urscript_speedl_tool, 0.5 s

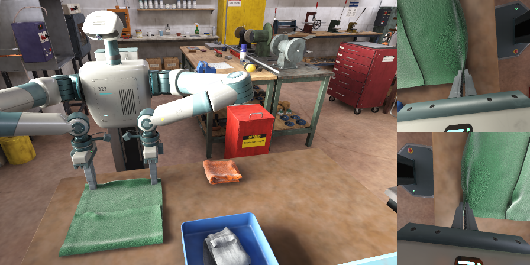R -410 624 700, 2 100 -7, 15 -7 -99, 5. L -177 624 732, 1 100 -8, -15 8 99, 7. Base. Camera 1499, 0 49 87, 100 0 0

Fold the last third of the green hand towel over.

speedl(in_tool([0.003, 0.045, -0.077, 0.09, 0.01, 0.00]), a=5) # right
rq_move(255) # right
speedl(in_tool([0.002, -0.044, -0.075, -0.09, -0.01, 0.00]), a=5) # left
rq_move(242) # left
set_base([0.000, 0.000, 0.000])
